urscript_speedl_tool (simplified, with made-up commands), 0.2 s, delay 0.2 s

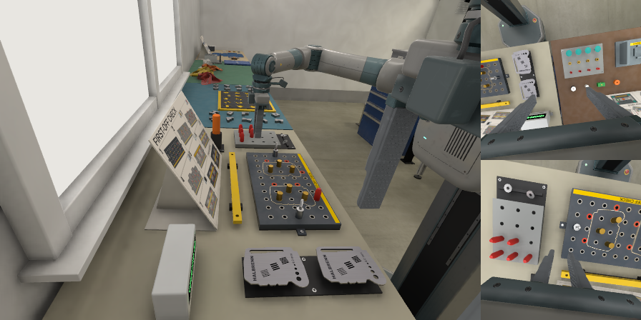R 91 397 938, 1 100 -1, 7 -1 -100, 34. L 165 172 162, 0 100 0, 7 0 -100, 128. Base. Camera 485, 3 49 87, 100 -6 0

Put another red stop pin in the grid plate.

right: speedl(in_tool([-0.082, -0.164, 0.092, 0.00, 0.00, 0.00]), a=5)
right: rq_move(187)
left: speedl(in_tool([0.000, -0.002, -0.001, 0.00, 0.00, 0.00]), a=5)
left: rq_move(0)
set_base([0.000, 0.000, 0.00])
